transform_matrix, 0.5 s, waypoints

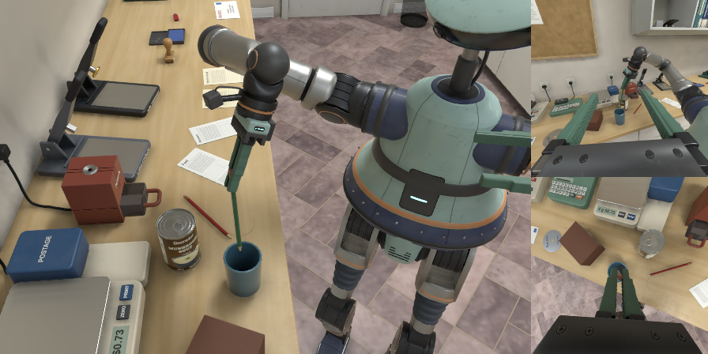R 390 -317 272, 42 -12 -90, -66 -72 -21, 7. L 315 67 430, 24 -97 -7, -97 -24 5, 80. Camera 879 0 847, -64 -33 -69, -45 89 0
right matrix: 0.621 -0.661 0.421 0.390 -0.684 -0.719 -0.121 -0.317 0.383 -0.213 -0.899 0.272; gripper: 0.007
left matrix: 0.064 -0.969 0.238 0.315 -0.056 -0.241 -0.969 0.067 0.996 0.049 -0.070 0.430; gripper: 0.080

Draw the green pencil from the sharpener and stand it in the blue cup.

right matrix: 0.622 -0.660 0.422 0.389 -0.684 -0.720 -0.119 -0.318 0.382 -0.215 -0.899 0.260; gripper: 0.000
